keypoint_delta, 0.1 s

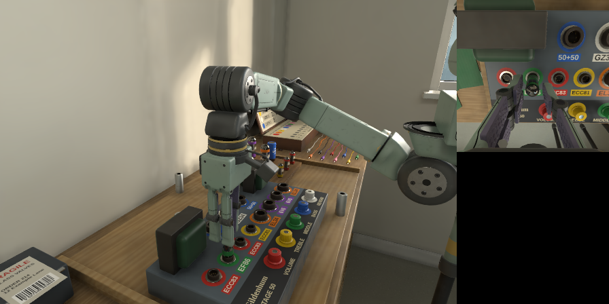R -4 295 442, -1 100 0, 47 0 88, 29. Base. Camera 432, 0 32 95, 100 1 0

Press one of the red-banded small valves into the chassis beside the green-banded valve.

R502461504498500495504500507 B500500500
